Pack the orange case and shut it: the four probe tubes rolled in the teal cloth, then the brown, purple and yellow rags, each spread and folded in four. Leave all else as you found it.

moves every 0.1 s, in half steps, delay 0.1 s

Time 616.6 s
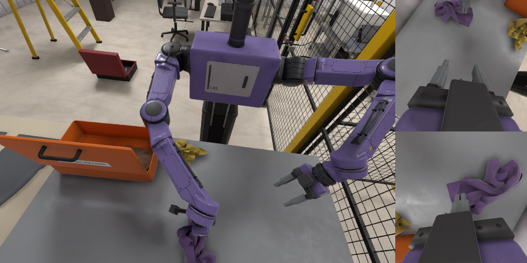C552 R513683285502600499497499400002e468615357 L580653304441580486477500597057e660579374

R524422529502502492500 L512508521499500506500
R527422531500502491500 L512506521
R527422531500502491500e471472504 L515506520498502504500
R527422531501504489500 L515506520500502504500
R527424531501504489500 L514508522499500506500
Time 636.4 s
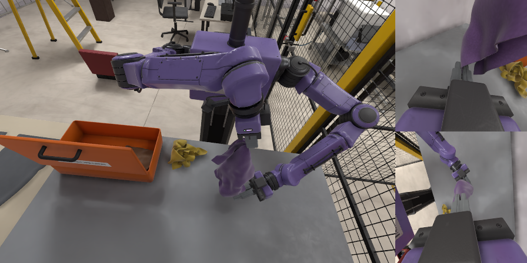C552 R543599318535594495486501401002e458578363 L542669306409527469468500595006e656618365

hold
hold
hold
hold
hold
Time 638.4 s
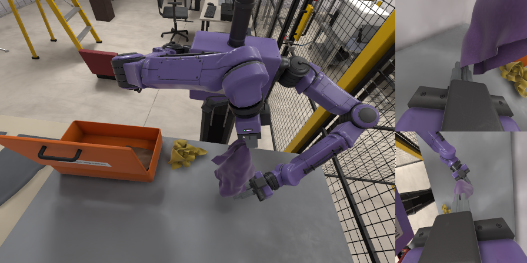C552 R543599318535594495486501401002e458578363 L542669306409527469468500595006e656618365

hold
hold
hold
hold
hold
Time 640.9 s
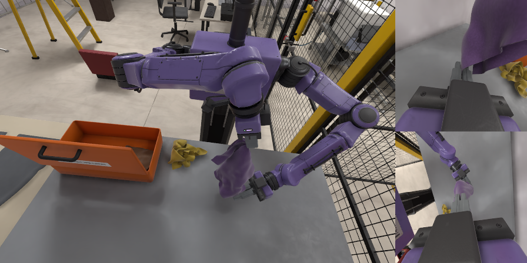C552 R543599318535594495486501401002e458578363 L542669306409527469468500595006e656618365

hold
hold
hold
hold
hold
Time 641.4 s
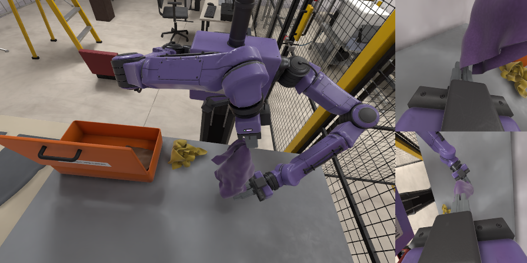C552 R543599318535594495486501401002e458578363 L542669306409527469468500595006e656618365

hold
hold
hold
hold
hold
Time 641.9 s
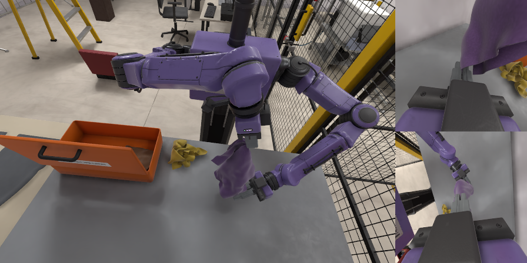C552 R543599318535594495486501401002e458578363 L542669306409527469468500595006e656618365

hold
hold
hold
hold
hold
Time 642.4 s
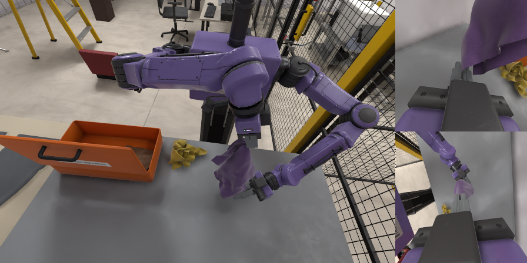C552 R543599318535594495486501401002e458578363 L542669306409527469468500595006e656618365

hold
hold
hold
hold
L500500500501498498512
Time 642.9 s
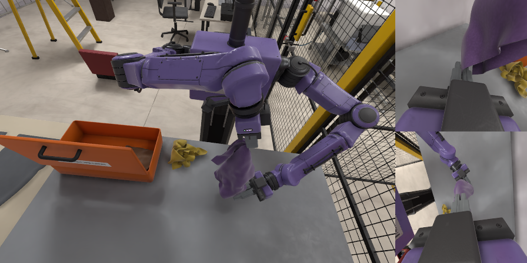C552 R543599318535594495486501401002e458578363 L542669306409527469468500595006e656618365

L498500499501498498524
L499502497
L499506497
L497508496
L495508496
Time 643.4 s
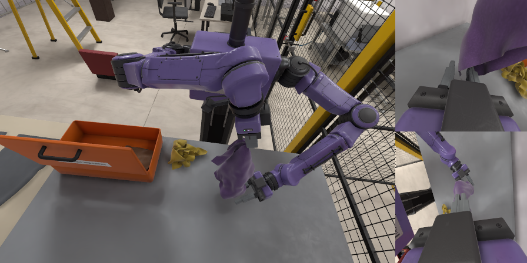C552 R543599318535594495486501401002e458578363 L542670306409528469467500595030e656619364

L493506497
L493504497
L494500499
hold
hold
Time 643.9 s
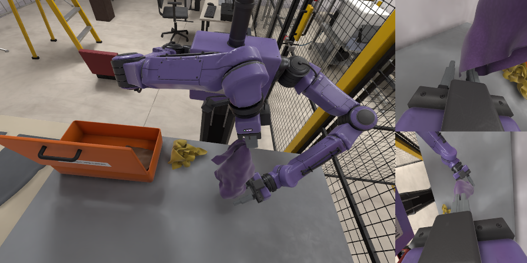C552 R543599318535594495486501401002e458578363 L541671305409528469467500594030e654620363

L500500500500500500488
hold
hold
hold
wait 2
L499500502500500500491
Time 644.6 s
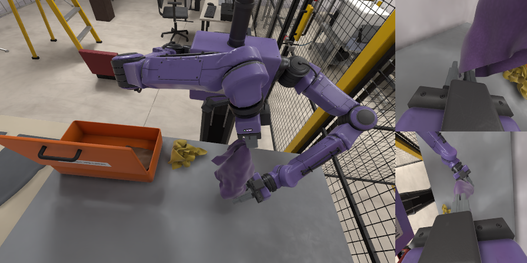C552 R543599318535594495486501401002e458578363 L541671305409528469467500594018e654620363

hold
L500500500500500500495
hold
hold
hold
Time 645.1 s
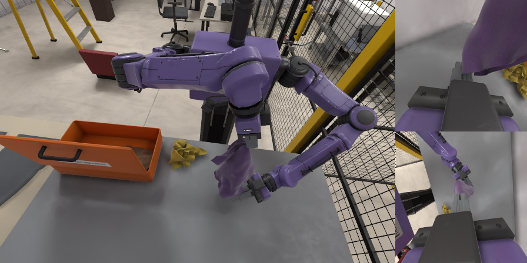C552 R543599318535594495486501401002e458578363 L541671305409528469467500594006e654620363

hold
hold
hold
hold
hold
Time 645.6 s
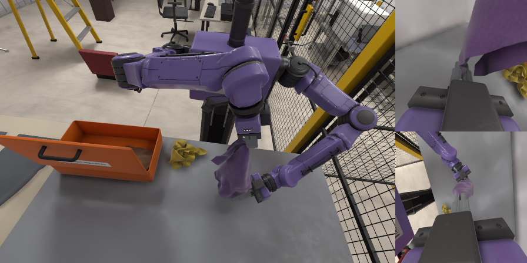C552 R543599318535594495486501401002e458578363 L541671305409528469467500594006e654620363

hold
hold
hold
hold
hold
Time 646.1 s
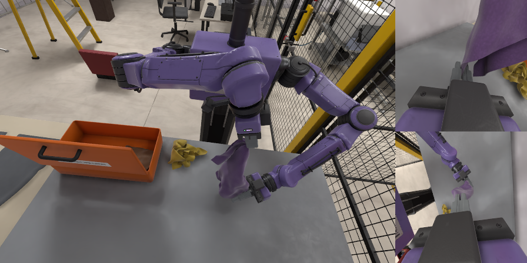C552 R543599318535594495486501401002e458578363 L541671305409528469467500594006e654620363

hold
hold
hold
hold
hold
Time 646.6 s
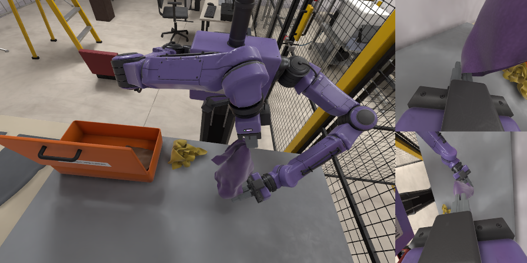C552 R543599318535594495486501401002e458578363 L541671305409528468467500594006e654620363

hold
hold
hold
hold
hold
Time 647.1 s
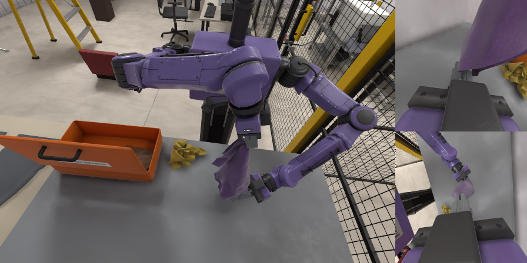C552 R543599318535594495486501401002e458578363 L541671305409528469467500594006e654620363

hold
hold
hold
hold
hold
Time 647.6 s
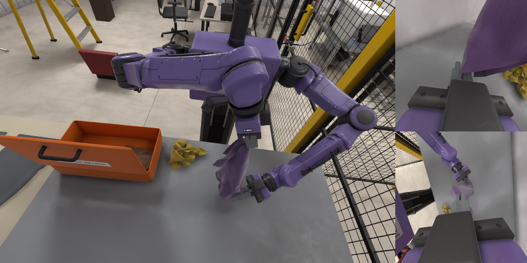C552 R543599318535594495486501401002e458578363 L541671305409528469467500594006e654620363

hold
hold
hold
hold
hold
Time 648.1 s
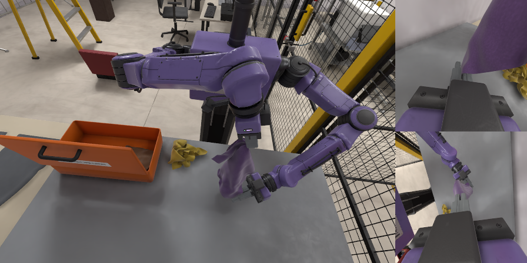C552 R543599318535594495486501401002e458578363 L541671305409528469467500594006e654620363

hold
hold
hold
hold
hold
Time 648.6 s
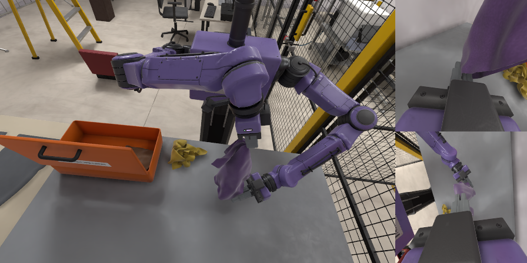C552 R543599318535594495486501401002e458578363 L541671305409528469467500594006e654620363

hold
hold
hold
hold
hold
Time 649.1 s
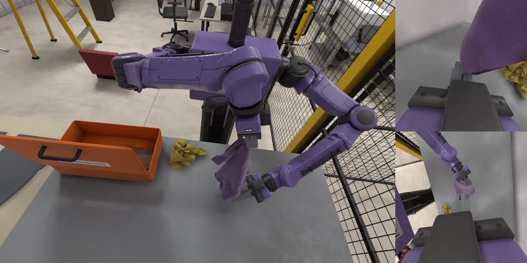C552 R543599318535594495486501401002e458578363 L541671305409528469467500594006e654620363

hold
hold
hold
hold
hold
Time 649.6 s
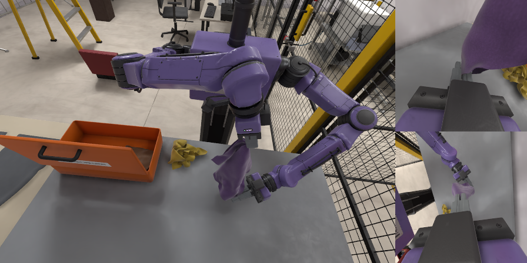C552 R543599318535594495486501401002e458578363 L541671305409528469467500594006e654620363

hold
R497498501 L504498500
R492500503 L509496500499500497500
R487500505 L519490498501502494500
R479502507499502497500 L526486497500504491500
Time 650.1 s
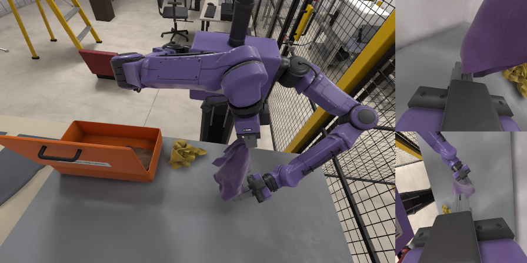C552 R542599318535594495486500401002e457578363 L542671305410529469467500595006e655619363

R471504510 L536480495502504487500
R465506512499502497500 L543476494503506484500
R465508512499502497500 L546468493504506482500
R466510510499504497500e463518511 L547466494502508481500
R467512508499504497500 L546464496502508481500
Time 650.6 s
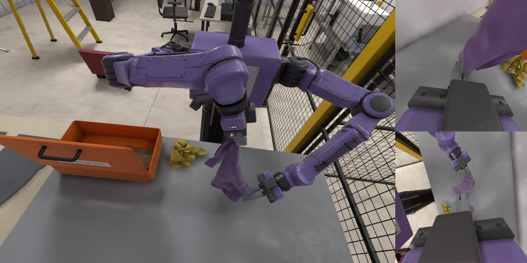C552 R535601320537593494484500401002e450579366 L550665304412539473471502596006e657605363

R470514508 L546464496502508481500
R471516508500502496500 L544460497505506480500
R472520507500502496500 L541458498505506480500
R474522507500504496500 L540456500503508479500
R475522506 L538456500503508479500
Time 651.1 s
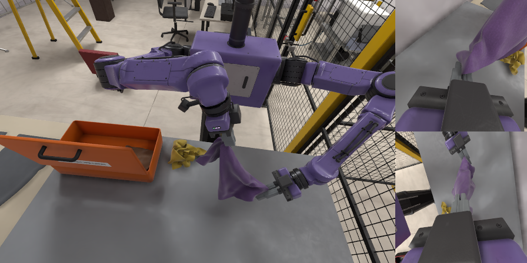C552 R528605322539592492481500402002e441584369 L561655303418553479477503597006e657583367

R479522506499502497500 L536454500503508479500
R481524502499502497500 L533452501503508479500
R484526501500504496500 L532450502503508479500
R486528502500504496500 L530448503503508479500
R488528503500504496500e480528508 L529448505503506479500
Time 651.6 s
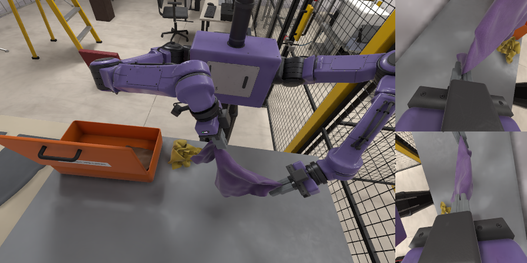C552 R524610322541591491479500402002e436587371 L569646303425564484483504598006e654571371

R490528502 L526446506503508479500
R494528499499504497500 L523446507503508479500
R498530499499504497500 L522446506506508478500
R499530497498504495500 L518444509506508478500
R499530497 L515442510504508478500
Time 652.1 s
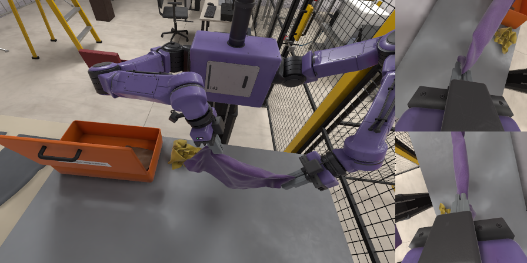C552 R523617322544589489476500403002e432593373 L575632305437577491489503599006e647556377

R499530497498504495500 L510444512503508479500
R504530497 L506444510503508479500
R506532496500504496500 L505444512504508478500
R510530494500504496500e498524499 L505444512504510478500
R512526493e502522496 L504450511504508482500
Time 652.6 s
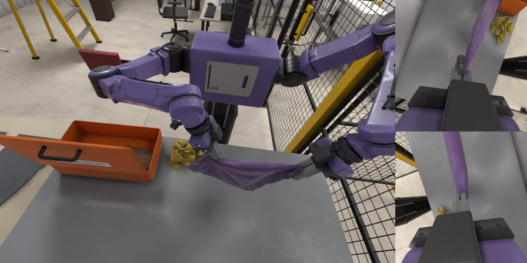C552 R523624322546588488474500403002e431596374 L577621307449586496495502600006e641549381

R513522495499502497500e504518495 L500460509503506486500e466476510
R511514496 L499472506503504490500
R507510499498502499500 L500482504502504492500
L501490503502502496500
hold
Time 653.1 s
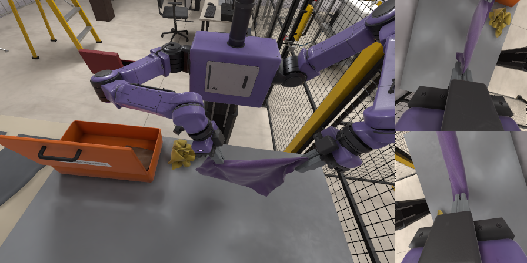C552 R526628321548587486472500404002e431600373 L577613309458591499500501600006e634543383

hold
hold
hold
hold
hold
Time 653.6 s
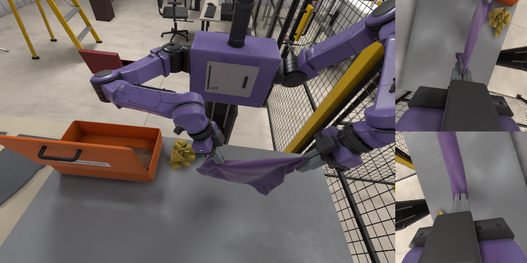C552 R526628321548587486472500404002e431600373 L577613309458591500500500600006e634543383

hold
hold
hold
hold
hold
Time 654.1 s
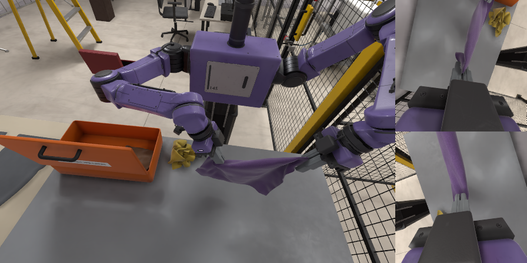C552 R526628321548587486472500404002e431600373 L577613309458591500500500600006e634543383

hold
hold
hold
hold
hold
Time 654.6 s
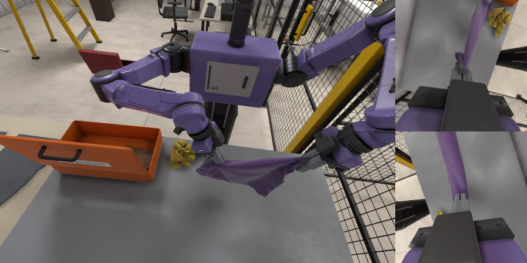C552 R526628321548587486472500404002e431600373 L577613309458591500500500600006e634543383

hold
hold
hold
hold
hold
